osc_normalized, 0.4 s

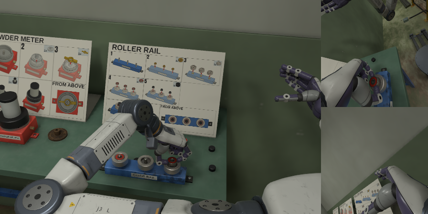R 499 -33 1180, 38 92 4, 87 -38 31, 96, tips 15 -12 123, 21 106 124, 4 106 125, -13 107 122, -28 104 102. L 436 268 941, 1 0 -100, -23 97 0, 14, tips 18 -26 107, 17 -66 108, 6 -45 63, -10 -43 56, -22 -42 51. Base. Camera -279 346 1640, 82 -4 -57, -4 -100 2

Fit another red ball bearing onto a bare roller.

[0.000, 0.000, 0.000, 0.000, 0.000, 0.000, -1.00, 0.000, 0.000, 0.000, 0.000, 0.000, 0.000, 0.000, 0.000, 0.000, 0.000, 0.000, 0.000, 0.000, 0.000, 0.000, 0.001, 0.000, -0.041, 0.000, 0.000, 0.000, 1.00, 0.000, 0.000, 0.000, 0.000, 0.000, 0.000, 0.000, 0.000, 0.000, 0.000, 0.000, 0.000, 0.000, 0.000, 0.000, 0.000, 0.000, 0.000]
